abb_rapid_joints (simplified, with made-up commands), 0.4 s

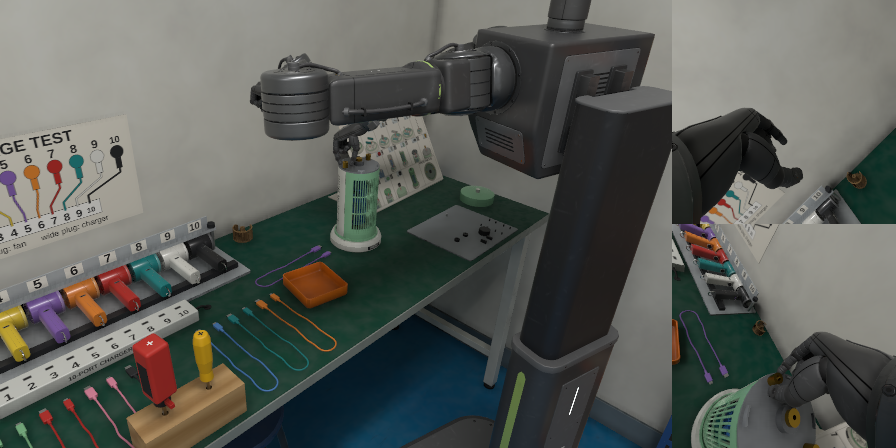R joints 87 -1 -114 74 63 -39 52, 538 150 1058, -1 0 -100, 74 67 -1, 10, tips 13 23 105, 14 53 106, 6 38 63, -9 34 57, -18 34 50. L joints 78 97 -84 130 33 -43 66, 487 387 1229, 42 4 -91, -90 -8 -42, 23, tips 13 -15 104, 13 -64 105, 6 -37 62, -8 -33 55, -18 -33 50. Torso joints 917. Base. Camera -588 836 1582, 76 -45 -48, -50 -87 2
T_ROB_R: MoveAbsJ [87.4,-1.2,-113.7,74.1,63.2,-38.7,52.5], v10, fine, tool0;
T_ROB_R: g_MoveTo 10.0;
T_ROB_R: Set_thumb [13.1,22.5,104.8];
T_ROB_R: Set_index [13.7,52.6,105.9];
T_ROB_R: Set_middle [5.6,37.6,63.0];
T_ROB_R: Set_ring [-8.5,34.0,56.6];
T_ROB_R: Set_little [-18.0,33.7,50.1];
T_ROB_L: MoveAbsJ [78.0,96.7,-84.4,130.0,32.6,-42.9,65.9], v10, fine, tool0;
T_ROB_L: g_MoveTo 23.1;
T_ROB_L: Set_thumb [12.5,-14.6,104.4];
T_ROB_L: Set_index [12.6,-63.9,105.2];
T_ROB_L: Set_middle [5.6,-36.6,62.1];
T_ROB_L: Set_ring [-8.4,-33.5,55.3];
T_ROB_L: Set_little [-17.9,-32.6,49.8];
Set_torso [916.6];
Set_base [0.0,0.0,0.0];

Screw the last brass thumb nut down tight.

T_ROB_R: g_MoveTo 0.7;
T_ROB_R: Set_thumb [2.2,29.2,103.9];
T_ROB_R: Set_index [23.9,45.9,105.0];
T_ROB_R: Set_middle [5.6,37.7,62.9];
T_ROB_R: Set_ring [-8.6,34.0,55.8];
T_ROB_R: Set_little [-17.8,33.7,50.2];
T_ROB_L: MoveAbsJ [78.0,96.6,-84.4,130.0,32.6,-42.9,65.9], v10, fine, tool0;
T_ROB_L: g_MoveTo 23.4;
T_ROB_L: Set_thumb [12.4,-14.7,104.4];
T_ROB_L: Set_index [12.6,-64.4,105.0];
T_ROB_L: Set_middle [5.6,-36.9,61.8];
T_ROB_L: Set_ring [-8.4,-33.4,55.3];
T_ROB_L: Set_little [-17.4,-32.4,49.3];
